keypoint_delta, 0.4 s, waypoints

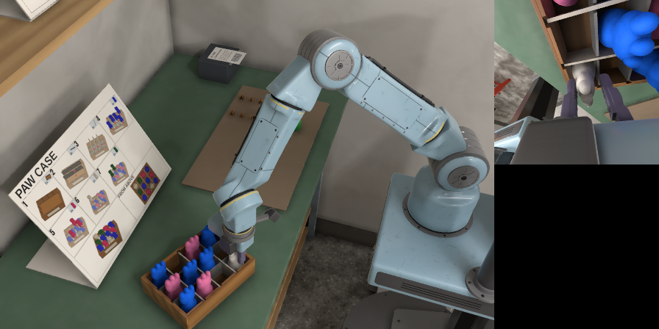R -12 990 755, 1 100 1, -73 0 68, 32. Base. Camera 1866, 0 68 73, 100 -1 0

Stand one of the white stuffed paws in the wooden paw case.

R502496499 B500500500
